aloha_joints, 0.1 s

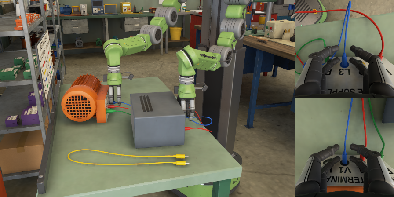R joints -13 43 7 41 144 111 105, 643 -71 52, 0 0 -100, 62 79 0, 25, tips 18 -20 147, 18 21 146, -18 21 147, -18 -20 147. L joints 9 6 30 70 129 135 -7, 528 270 53, 0 0 -100, 60 80 0, 26, tips 19 21 147, 18 -21 147, -18 -21 147, -18 21 147. Torso joints 729. Base. Camera 1352 950 558, -62 -69 -37, -74 67 -1
[0.160, 0.113, 0.520, 1.227, 2.259, 2.360, -0.120, 0.21, 0.019, 0.021, 0.147, 0.018, -0.021, 0.147, -0.018, -0.021, 0.147, -0.018, 0.021, 0.147, -0.223, 0.749, 0.130, 0.720, 2.505, 1.944, 1.826, 0.20, 0.018, -0.020, 0.147, 0.018, 0.021, 0.146, -0.018, 0.021, 0.147, -0.018, -0.020, 0.147, 0.729, 0.000, 0.000, 0.000]

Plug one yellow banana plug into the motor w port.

[0.168, 0.090, 0.570, 1.232, 2.215, 2.422, -0.181, 0.20, 0.019, 0.020, 0.146, 0.018, -0.020, 0.146, -0.018, -0.021, 0.147, -0.018, 0.020, 0.146, -0.229, 0.706, 0.182, 0.764, 2.465, 2.021, 1.790, 0.19, 0.018, -0.020, 0.147, 0.018, 0.020, 0.146, -0.018, 0.021, 0.147, -0.018, -0.020, 0.146, 0.729, 0.000, 0.000, 0.000]
